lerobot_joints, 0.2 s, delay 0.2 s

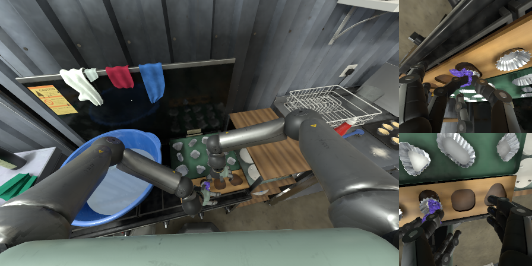R joints 77 19 -115 103 -73 -21 -105, 408 -125 791, 3 -17 -99, 17 -97 17, 85, tips 0 -52 145, 23 50 147, 0 51 147, -23 50 147. L joints 64 13 -123 111 -34 -63 43, 352 -38 759, 44 -25 -86, 50 86 1, 0, tips 0 18 145, 23 -78 145, 0 1 145, -23 -78 145. Torso joints 797. Base. Head -2 50. Camera 132 -3 1519, 64 -2 -77, -3 -100 0
{"right_j1.pos": 77.1, "right_j2.pos": 19.4, "right_j3.pos": -115.3, "right_j4.pos": 102.6, "right_j5.pos": -73.5, "right_j6.pos": -21.2, "right_j7.pos": -105.0, "right_grip.pos": 67, "right_thumb_x.pos": 0.0, "right_thumb_y.pos": -51.8, "right_thumb_z.pos": 145.1, "right_index_x.pos": 23.0, "right_index_y.pos": 50.0, "right_index_z.pos": 147.0, "right_middle_x.pos": 0.0, "right_middle_y.pos": 50.6, "right_middle_z.pos": 146.8, "right_ring_x.pos": -23.0, "right_ring_y.pos": 50.5, "right_ring_z.pos": 146.9, "left_j1.pos": 63.7, "left_j2.pos": 13.3, "left_j3.pos": -123.3, "left_j4.pos": 110.5, "left_j5.pos": -33.6, "left_j6.pos": -63.1, "left_j7.pos": 43.3, "left_grip.pos": 0, "left_thumb_x.pos": 0.0, "left_thumb_y.pos": 17.7, "left_thumb_z.pos": 144.9, "left_index_x.pos": 23.0, "left_index_y.pos": -77.5, "left_index_z.pos": 145.4, "left_middle_x.pos": 0.0, "left_middle_y.pos": 1.0, "left_middle_z.pos": 145.2, "left_ring_x.pos": -23.0, "left_ring_y.pos": -77.9, "left_ring_z.pos": 144.8, "t1.pos": 797.4, "forward.pos": 0.0, "left.pos": 0.0, "turn_left.pos": 0.0, "pan.pos": -1.9, "tilt.pos": 50.1}

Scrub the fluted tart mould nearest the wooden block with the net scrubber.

{"right_j1.pos": 76.5, "right_j2.pos": 18.4, "right_j3.pos": -115.3, "right_j4.pos": 101.8, "right_j5.pos": -73.4, "right_j6.pos": -21.4, "right_j7.pos": -104.6, "right_grip.pos": 68, "right_thumb_x.pos": 0.0, "right_thumb_y.pos": -51.9, "right_thumb_z.pos": 145.0, "right_index_x.pos": 23.0, "right_index_y.pos": 50.3, "right_index_z.pos": 146.9, "right_middle_x.pos": 0.0, "right_middle_y.pos": 51.7, "right_middle_z.pos": 146.7, "right_ring_x.pos": -23.0, "right_ring_y.pos": 50.9, "right_ring_z.pos": 146.9, "left_j1.pos": 63.7, "left_j2.pos": 13.3, "left_j3.pos": -123.3, "left_j4.pos": 110.6, "left_j5.pos": -33.6, "left_j6.pos": -63.0, "left_j7.pos": 43.3, "left_grip.pos": 0, "left_thumb_x.pos": 0.0, "left_thumb_y.pos": 2.7, "left_thumb_z.pos": 138.9, "left_index_x.pos": 23.0, "left_index_y.pos": -77.0, "left_index_z.pos": 144.8, "left_middle_x.pos": 0.0, "left_middle_y.pos": 19.0, "left_middle_z.pos": 134.2, "left_ring_x.pos": -23.0, "left_ring_y.pos": -76.9, "left_ring_z.pos": 144.8, "t1.pos": 797.3, "forward.pos": 0.1, "left.pos": -0.1, "turn_left.pos": 0.0, "pan.pos": -1.9, "tilt.pos": 50.1}
